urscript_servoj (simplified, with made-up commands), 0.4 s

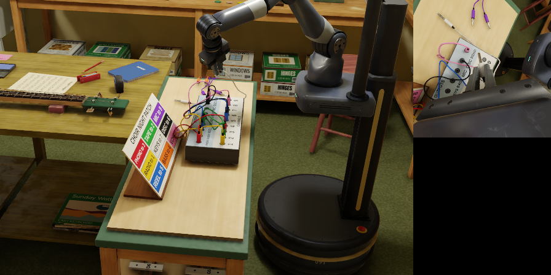R joints -39 52 49 -15 102 -98, 493 275 221, -13 -44 -89, -65 -63 42, 13. Torso joints 529. Base. Camera 362 2149 998, 8 -87 -49, -99 -10 2
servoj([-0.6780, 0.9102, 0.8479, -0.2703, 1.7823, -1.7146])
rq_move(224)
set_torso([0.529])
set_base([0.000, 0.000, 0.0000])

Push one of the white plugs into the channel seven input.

servoj([-0.5746, 0.9333, 0.8405, 0.1376, 1.7814, -1.9619])
rq_move(255)
